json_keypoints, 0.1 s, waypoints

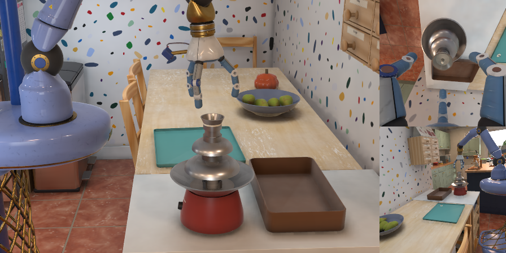R 502 -171 348, 9 -3 -100, 42 91 1, 113, tips 0 -64 147, 57 32 147, -56 33 147. Base. Camera 420 -1446 717, 3 94 -33, 100 -3 -1
{"arm": {"points": [491.4, -168.0, 467.9, 473.7, -231.4, 347.5, 530.3, -110.6, 349.4], "thumb": [0.0, -64.0, 146.9], "index": [56.5, 32.4, 146.7], "middle": [-56.1, 32.7, 146.6]}, "base": [0.0, 0.0, 0.000]}

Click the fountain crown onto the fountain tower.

{"arm": {"points": [459.2, -154.5, 478.8, 452.8, -238.7, 361.2, 521.2, -91.8, 364.0], "thumb": [0.0, -81.0, 146.9], "index": [70.5, 41.4, 146.8], "middle": [-71.1, 40.7, 146.6]}, "base": [0.1, 0.1, 0.000]}
